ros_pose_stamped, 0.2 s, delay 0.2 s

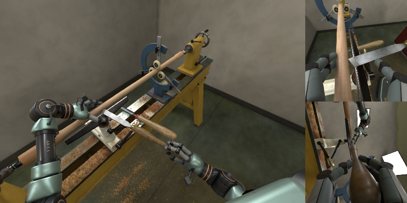R 364 -160 1114, 74 66 15, -7 -15 99, 12, tips 0 -15 143, 12 13 145, -12 16 145. L 617 75 1137, 30 -73 -62, -94 -35 -5, 90, tips 0 54 145, 12 -53 146, -12 -54 147. Base. Head -17 46. Camera 129 -24 1659, 66 -21 -72, -29 -96 0
right_pose: {position: {x: 0.3640, y: -0.1599, z: 1.1142}, orientation: {x: 0.287, y: 0.586, z: 0.700, w: 0.289}}
right_gripper: {position: 0.0123}
right_thumb: {thumb_x: 0.0000, thumb_y: -0.0151, thumb_z: 0.1434}
right_index: {index_x: 0.0115, index_y: 0.0131, index_z: 0.1448}
right_middle: {middle_x: -0.0115, middle_y: 0.0156, middle_z: 0.1452}
left_pose: {position: {x: 0.6167, y: 0.0746, z: 1.1368}, orientation: {x: 0.731, y: -0.523, z: 0.373, w: 0.230}}
left_gripper: {position: 0.0900}
left_thumb: {thumb_x: 0.0000, thumb_y: 0.0540, thumb_z: 0.1452}
left_index: {index_x: 0.0115, index_y: -0.0526, index_z: 0.1462}
left_middle: {middle_x: -0.0115, middle_y: -0.0535, middle_z: 0.1467}
base: {forward: 0.0000, left: 0.0000, turn_left: 0.000}
head: {pan: -0.299, tilt: 0.801}

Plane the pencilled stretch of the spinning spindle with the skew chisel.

right_pose: {position: {x: 0.3651, y: -0.1614, z: 1.1145}, orientation: {x: 0.287, y: 0.586, z: 0.701, w: 0.289}}
right_gripper: {position: 0.0003}
right_thumb: {thumb_x: 0.0000, thumb_y: 0.0040, thumb_z: 0.1344}
right_index: {index_x: 0.0115, index_y: -0.0009, index_z: 0.1388}
right_middle: {middle_x: -0.0115, middle_y: -0.0036, middle_z: 0.1370}
left_pose: {position: {x: 0.6161, y: 0.0727, z: 1.1328}, orientation: {x: 0.733, y: -0.522, z: 0.366, w: 0.236}}
left_gripper: {position: 0.0749}
left_thumb: {thumb_x: 0.0000, thumb_y: 0.0537, thumb_z: 0.1452}
left_index: {index_x: 0.0115, index_y: -0.0508, index_z: 0.1473}
left_middle: {middle_x: -0.0115, middle_y: -0.0465, middle_z: 0.1467}
